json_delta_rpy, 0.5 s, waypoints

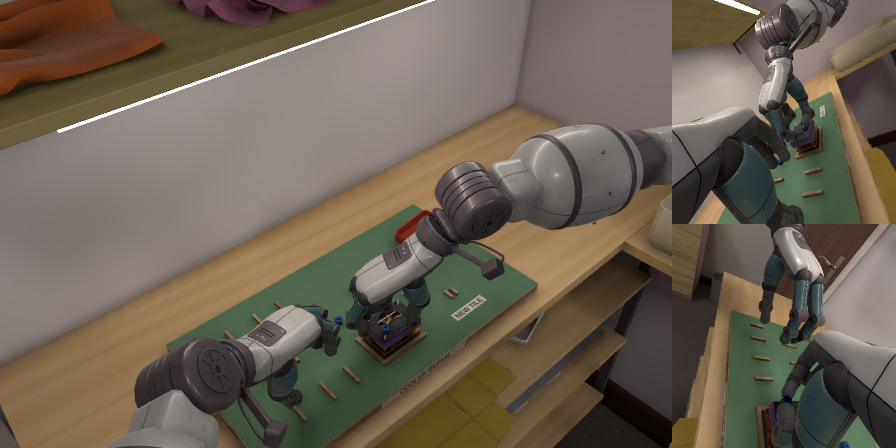R 589 31 74, 2 4 -100, 51 86 5, 1, tips 24 42 133, 27 71 135, 9 55 79. L 593 172 97, 12 -32 -94, -32 88 -34, 62, tips 21 -17 153, 34 -98 154, 9 -99 154. Base. Camera 135 471 799, 61 -48 -63, -64 -77 -3

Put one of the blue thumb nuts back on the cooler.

{"right": {"position": {"x": 0.4, "y": -0.6, "z": -5.2}, "grip": 0.00, "thumb": {"thumb_x": 0.3, "thumb_y": 3.5, "thumb_z": -1.3}, "index": {"index_x": 1.0, "index_y": -3.4, "index_z": -1.2}, "middle": {"middle_x": 0.0, "middle_y": 0.0, "middle_z": -0.1}}, "left": {"position": {"x": -0.6, "y": 0.5, "z": 0.2}, "thumb": {"thumb_x": 0.1, "thumb_y": 0.7, "thumb_z": 0.1}, "index": {"index_x": -0.1, "index_y": -0.3, "index_z": 0.0}, "middle": {"middle_x": 0.0, "middle_y": 0.1, "middle_z": 0.0}}, "base": {"forward": 0.0, "left": -0.6, "turn_left": 0.0}}
